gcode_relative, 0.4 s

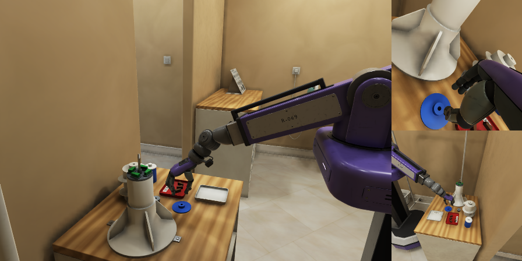R 589 -47 76, 0 0 -100, 91 41 0, 34, tips 15 23 122, 21 72 123, 4 72 123, -12 73 120, -27 74 108. Camera 304 723 584, 27 -91 -30, -96 -29 2

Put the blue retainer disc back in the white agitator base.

G91 G1 X-6.8 Y-3.5 Z-33.5 A0.2 B0.2 C3.8 S33.8
M100 (thumb) 0.0 -0.1 -1.1
